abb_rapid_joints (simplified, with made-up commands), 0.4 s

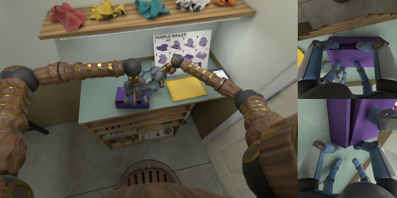R joints 49 56 -91 88 93 -60 -13, 706 -59 900, 4 71 -70, 74 45 49, 59, tips 0 -39 178, 40 0 179, 0 40 179, -40 0 179. L joints 29 76 -101 116 65 -86 36, 567 4 956, 12 -1 -99, -60 79 -8, 81, tips 0 50 179, 50 1 179, -2 -50 179, -50 -2 179. Torso joints 414. Base. Head -7 57. Camera 106 -10 1645, 53 -7 -84, -13 -99 0
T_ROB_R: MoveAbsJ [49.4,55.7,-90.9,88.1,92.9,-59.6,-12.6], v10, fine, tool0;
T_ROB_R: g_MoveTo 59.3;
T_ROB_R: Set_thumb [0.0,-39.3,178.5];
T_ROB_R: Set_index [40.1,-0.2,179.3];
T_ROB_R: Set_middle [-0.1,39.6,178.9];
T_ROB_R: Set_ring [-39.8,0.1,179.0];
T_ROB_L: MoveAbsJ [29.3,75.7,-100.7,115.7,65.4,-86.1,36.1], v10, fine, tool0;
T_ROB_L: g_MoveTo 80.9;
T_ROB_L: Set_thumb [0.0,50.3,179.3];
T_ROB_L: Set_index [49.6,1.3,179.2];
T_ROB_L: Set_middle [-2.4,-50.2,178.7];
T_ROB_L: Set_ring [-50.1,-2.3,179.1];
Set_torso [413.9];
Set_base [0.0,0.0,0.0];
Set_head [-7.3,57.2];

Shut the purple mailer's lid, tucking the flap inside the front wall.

T_ROB_R: MoveAbsJ [49.5,55.7,-91.2,88.5,92.5,-59.6,-12.9], v10, fine, tool0;
T_ROB_R: g_MoveTo 60.0;
T_ROB_R: Set_thumb [0.0,-39.9,178.7];
T_ROB_R: Set_index [45.4,-8.8,180.5];
T_ROB_R: Set_middle [-0.1,39.8,178.7];
T_ROB_R: Set_ring [-39.9,0.2,178.8];
T_ROB_L: MoveAbsJ [27.4,74.6,-98.8,107.1,78.4,-88.1,28.1], v100, fine, tool0;
T_ROB_L: g_MoveTo 72.9;
T_ROB_L: Set_thumb [0.0,45.6,177.6];
T_ROB_L: Set_index [43.5,-2.3,177.2];
T_ROB_L: Set_middle [2.3,-47.5,178.7];
T_ROB_L: Set_ring [-47.1,3.6,179.0];
Set_base [-0.1,0.0,0.0];
